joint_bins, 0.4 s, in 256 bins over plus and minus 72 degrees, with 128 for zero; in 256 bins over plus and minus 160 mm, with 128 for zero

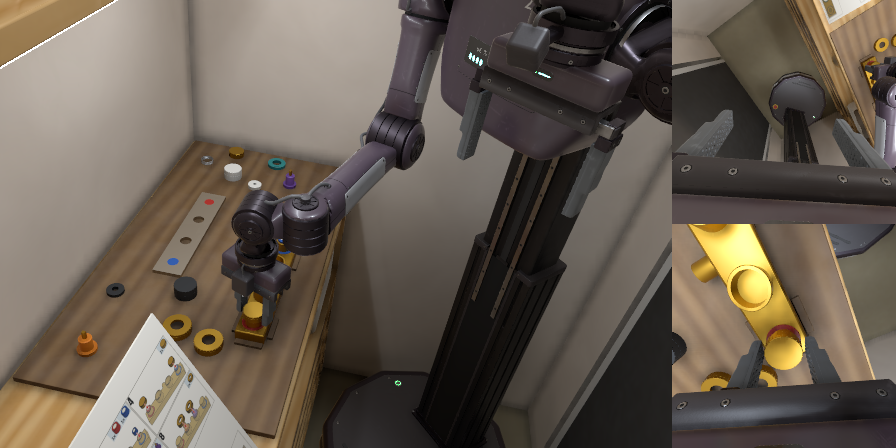R joints 10 -8 -23 76 69 -86 110, 455 -109 65, 0 0 -100, -43 90 0, 45. L joints 166 47 -132 126 -83 48 164, 354 230 531, 0 0 -100, 19 -98 0, 110. Torso joints 935. Base. Camera 786 507 809, -49 -62 -61, -83 54 11

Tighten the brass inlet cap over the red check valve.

125 133 125 133 110 124 105 104 128 128 128 128 128 128 128 255 128 128 128 128
